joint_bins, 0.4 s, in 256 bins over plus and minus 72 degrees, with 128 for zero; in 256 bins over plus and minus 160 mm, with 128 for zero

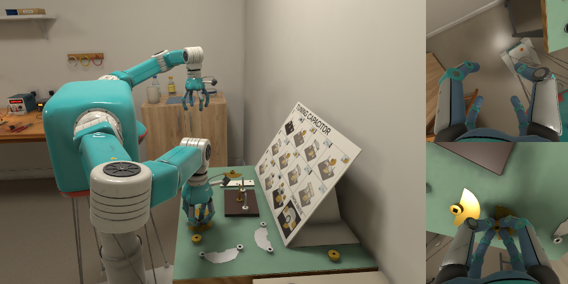R joints 18 92 -25 143 -97 82 8, 263 -369 866, -1 -1 -100, -64 -77 1, 13, tips 0 -14 122, 14 0 122, 0 13 122, -13 0 122. L joints 96 56 -65 111 -72 97 -3, 400 161 1049, 0 0 -100, 17 -98 0, 80, tips 0 46 123, 47 0 124, 0 -47 124, -47 0 124. Torso joints 399. Base. Camera 123 -1006 1376, 26 88 -39, 95 -30 -3

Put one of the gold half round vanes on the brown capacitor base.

159 108 123 113 138 154 149 0 128 128 128 128 128 128 128 128 128 128 128 128 128 128 128 128 128 128 128 162 128 128 128 128 128 128 128 128 128 128 128 128 128 128 128 128
